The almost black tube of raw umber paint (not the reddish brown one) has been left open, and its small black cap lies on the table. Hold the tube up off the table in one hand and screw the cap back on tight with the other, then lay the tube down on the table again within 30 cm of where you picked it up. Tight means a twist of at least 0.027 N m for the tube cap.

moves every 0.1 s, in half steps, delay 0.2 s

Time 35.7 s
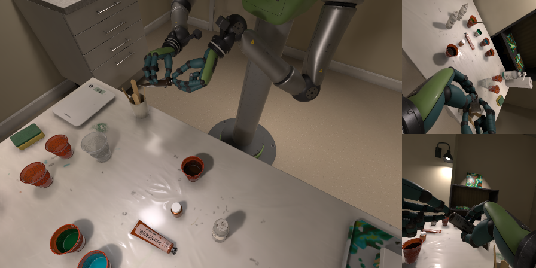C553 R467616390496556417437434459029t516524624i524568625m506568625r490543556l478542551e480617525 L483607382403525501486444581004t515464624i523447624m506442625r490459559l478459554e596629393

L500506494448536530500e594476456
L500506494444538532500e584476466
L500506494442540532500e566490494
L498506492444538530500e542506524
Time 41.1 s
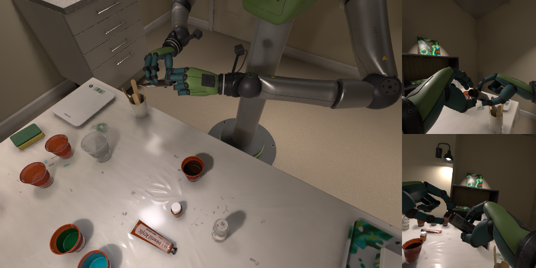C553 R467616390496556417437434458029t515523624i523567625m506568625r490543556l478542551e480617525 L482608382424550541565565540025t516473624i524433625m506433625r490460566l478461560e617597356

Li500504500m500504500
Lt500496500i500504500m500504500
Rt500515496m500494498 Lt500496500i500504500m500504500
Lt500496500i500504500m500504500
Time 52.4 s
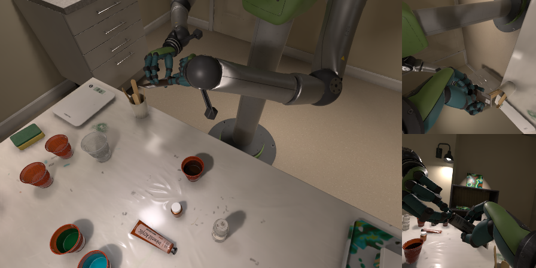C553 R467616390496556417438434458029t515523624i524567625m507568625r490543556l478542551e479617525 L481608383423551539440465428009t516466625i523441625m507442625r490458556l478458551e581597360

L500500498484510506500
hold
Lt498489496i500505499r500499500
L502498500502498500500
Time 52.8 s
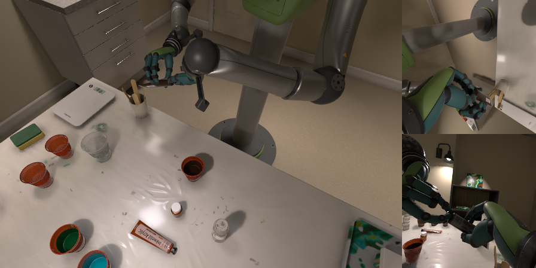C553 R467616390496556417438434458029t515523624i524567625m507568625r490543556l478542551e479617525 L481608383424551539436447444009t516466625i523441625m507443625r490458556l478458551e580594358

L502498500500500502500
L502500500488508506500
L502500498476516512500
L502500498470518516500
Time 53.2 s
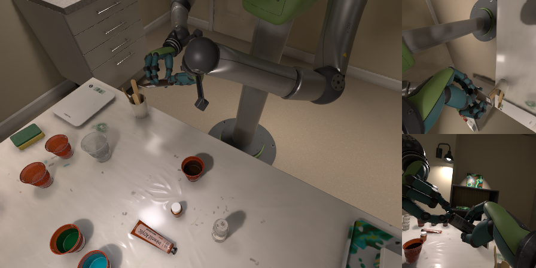C553 R467616390496556417438434458029t515523624i524567625m507568625r490543556l478542551e479617525 L481608383423551539436445446008t517465624i524441625m507443625r490457556l478458551e580594358

Rt502515497i499495499 L502500500472518514500t496490497
L502498500482512508500
hold
hold
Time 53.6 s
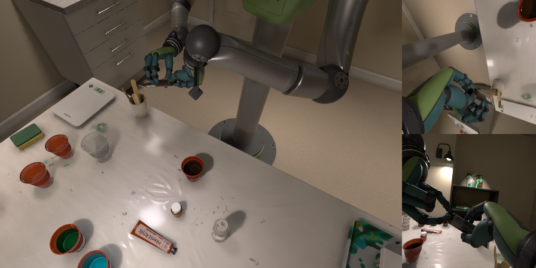C553 R467616390496556417438434458029t515523624i524567625m507568625r490543556l478542551e479617525 L481608383424551539437430468008t517465624i524441625m507444625r490457556l478458551e581592356

Lt497493498i499504499m500502499
Lt499497500i500501500m500501500
Lt500501500i500499500m500499500
Lt500501500i500499500m500498500
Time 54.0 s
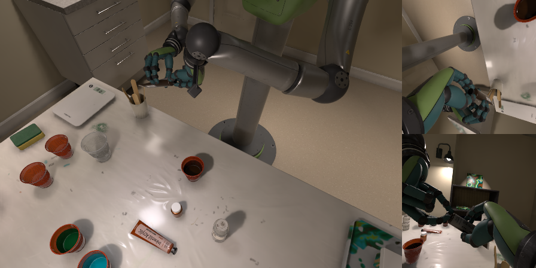C553 R467616390496556417438434458029t515523625i524567625m507568625r490543556l478542551e479617525 L481608383424552539437429469008t516465624i524441625m507444625r490457556l478458551e581591356

R498500500 Lt500501499i500498499
Lt500501500i500497500m500497500
Lt499504499i500494500m500492500r500501501l500501501
Lt499511499i500490500m500487500r500502504
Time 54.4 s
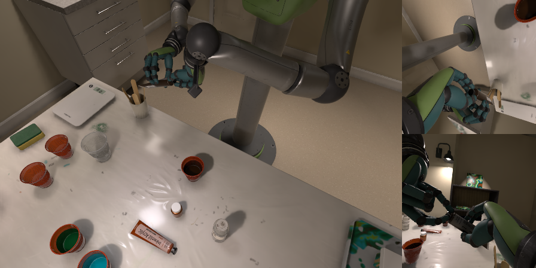C553 R467616390496556417438434458029t515523625i524567625m507568625r490543556l478542551e479617525 L482608383424551539437429469014t517469625i524438625m507441625r490457556l478458551e581591356

Lt498512499r500501503l500501504
Lt499506500m500494500r500501507l500501503
Lr500501505l501501506
Li499500500r500500504
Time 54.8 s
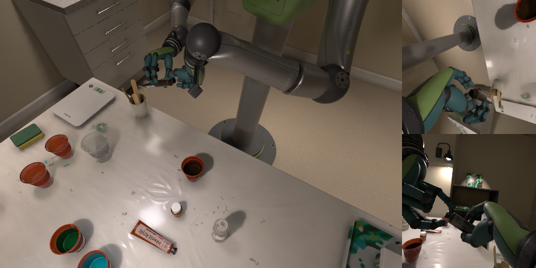C553 R467616390496556417437434458029t515523625i524567625m506568625r490543556l478542551e479617525 L482608383423551539437429469036t515480624i524429625m507429625r490459560l478460554e581591356

L502498498502498500500r500500502l501501504
L518488492510492496500t500499500r500500502l500500502
L536478482522486490500
L550472472536478482500l500500501
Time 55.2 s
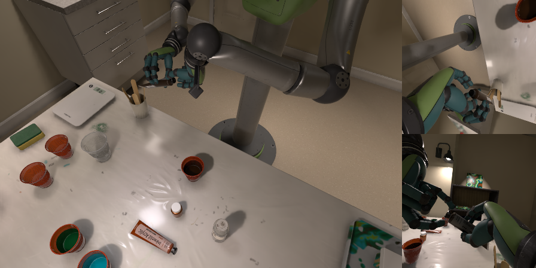C553 R467616390496556417437434458029t515523625i524567625m506568625r490543556l478542551e479617525 L483607382423551538437431465034t515478624i523429625m507429625r490459565l479461559e582591355

R500502496502500500500 L554470466548470476500
R502516478514496500500 L548476466552466474500
R504530456528492502500 L540486468554464474500
R502540442538492502500 L534492468554464474500e538522506
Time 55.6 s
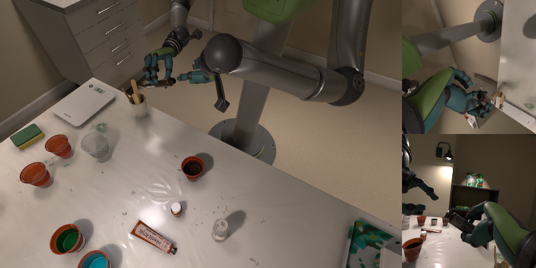C553 R467618388497559420438436455029t515523625i524567625m506568625r490543556l478542551e477615523 L494601375423551539439459433034t516478624i523429625m507429625r490459566l479461560e591592353

R504544434544490502500 L534492466556464472500
R506546432546488502500 L534492468554464474500
R504548432546488502500 L534492468554464474500
R506546434544488502500 L534494468554464474500
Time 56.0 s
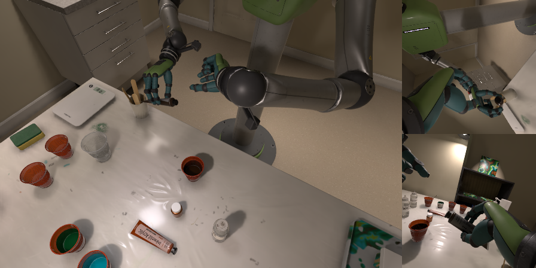C553 R468627377501578438442450436029t515523625i524567625m506568625r490543556l478542551e468606510 L501599369423551539454498411034t516478624i523429625m507429625r490459566l479461560e598595354

R506546432544488502500e496430384 L534492468554464474500
R506548430546490502500 L536492468554464474500
R504552432544490502500 L534492468554464474500
R506562442538490502500 L532492470552466476500
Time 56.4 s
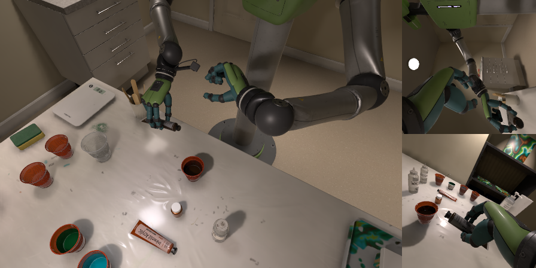C553 R469640361505596472450478416029t515523625i524567625m506568625r490543556l478542551e465588479 L509597361423551539487547413034t516478624i523429625m507429625r490459566l479461560e613598356

R504572454530492502500 L530492474546468478500
R502578472518496500500 L524494480538474482500
R502580490 L518496484528482488500
R498572500 L508498492514490494500
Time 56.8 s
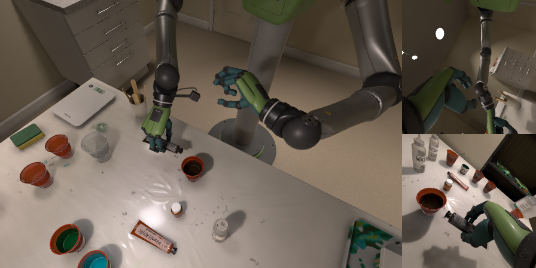C553 R470653352506600494455497411029t516523625i524567625m506568625r490543556l478542551e475585461 L515596356423551539514572432034t516478624i523429625m507429625r490460566l479461560e623599359

R500556500 L502500498
R500538500
R500526502 L500500500500500500500
hold
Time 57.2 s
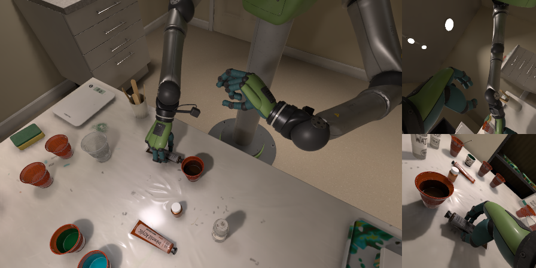C553 R470668351506600495455499411029t516523625i524567625m506568625r490543556l478542551e485590455 L517595354423551539521578441034t516478624i523429625m507429625r490459566l479461560e628598360

R500504500
hold
hold
Rt501512498i499495499m499495499
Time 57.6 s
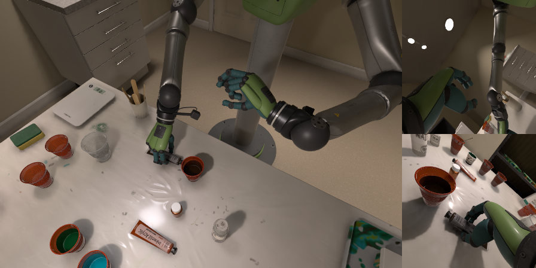C553 R470670351506600495455498411029t516523625i524567625m506568625r490543556l478542551e487592455 L517595354423551539521578441034t516478624i523429625m507429625r490460566l479461560e628598360

Rt500504500i500498500m500498500
Rt500499500i500501500m500501500
Rt500499500i500501500
Rt500498500i500502500m500502500
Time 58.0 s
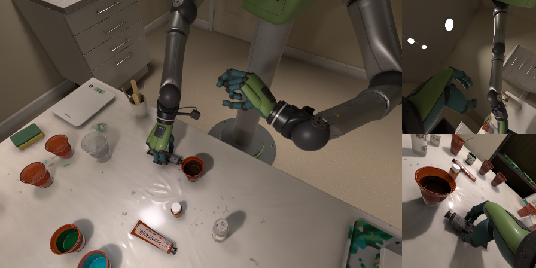C553 R470670351506600495455498411030t515523625i524568626m506568625r490543556l478542551e487592455 L517595354423551539521578441034t516478624i523429625m507429625r490459566l479461560e628598360

Rt500498500i500503500m500503500
Rt500494500i500507500m500506500r500499501l500499501
Rt500493500i500507500m500506500r500499502l500498504
Rt500493499r500498506l500499503
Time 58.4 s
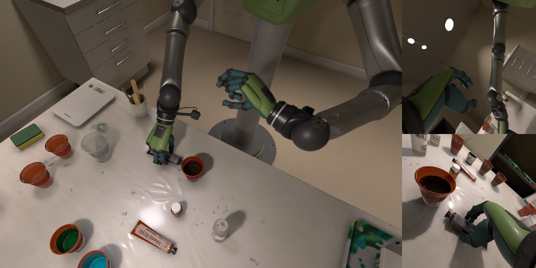C553 R470670351506600495455498411036t515521625i524572626m506572625r490543556l478541551e487592455 L517595354423551539521578441034t516478624i523429625m507429625r490459566l479461560e628598360

Rr500499504l501498504
R500498500r500497504l501499504
R500482500t500501500r500498503l501499504
R498462502t500503501r500499503e468480512
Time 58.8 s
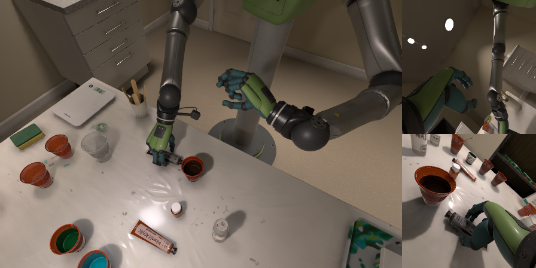C553 R470670352506600495455498411047t515514624i524577626m506576625r490541561l479539556e487592455 L517595354423551539521578441034t516478624i523429625m507429625r490459566l479461560e628598360

R496442504r500500502e456470518
R494430508l500500501
R494422518r500501502
R494420530
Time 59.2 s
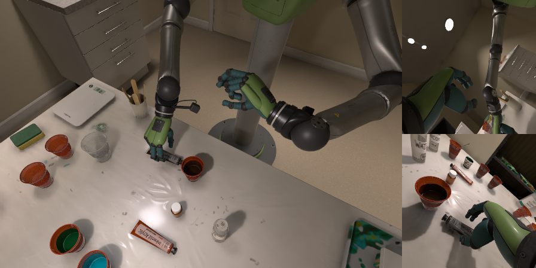C553 R470660352505600495455498411045t515517625i524577626m506576625r490539564l479539559e481588457 L517595354423551539521578441034t516478624i523429625m507429625r490459566l479461560e628598360

R496430534
R496442532e458470532
R498458524
R498472516
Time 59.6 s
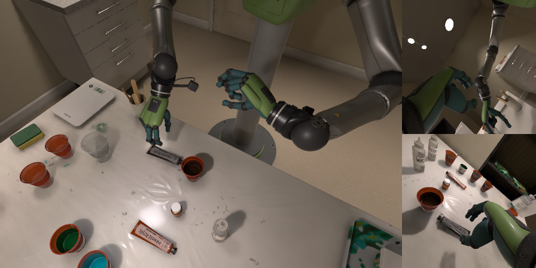C553 R469644358505600495455498411044t515517625i524577626m506576625r490540566l479539559e470582466 L517595354423551539521578441034t516478624i523429625m507429625r490460566l479461560e628598360

R498486508
hold
hold
hold
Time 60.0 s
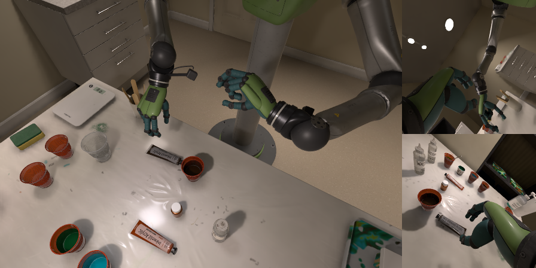C553 R468639361506600495455498411044t515517625i524577626m506576625r490540566l479539559e465578470 L517595354423551539521578441034t516478624i523429625m507429625r490459566l479461560e628598360

hold
hold
hold
hold
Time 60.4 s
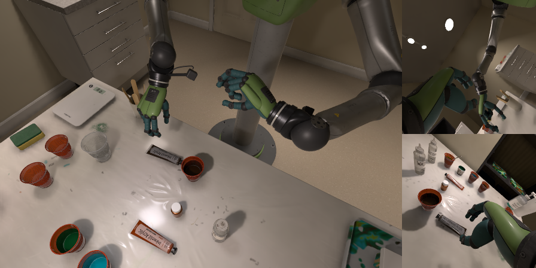C553 R468639361506600495455498411044t515517625i524577626m506576625r490540566l479539559e465578470 L517595354423551539521578441034t516478624i523429625m507429625r490459566l479461560e628598360

hold
hold
hold
hold
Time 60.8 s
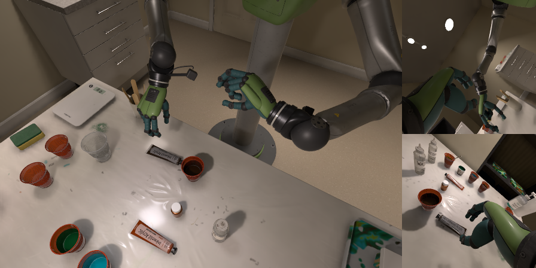C553 R468639361506600495455498411044t515517625i524577626m506576625r490540566l479539559e465578470 L517595354423551539521578441034t516478624i523429625m507429625r490459566l479461560e628598360

done
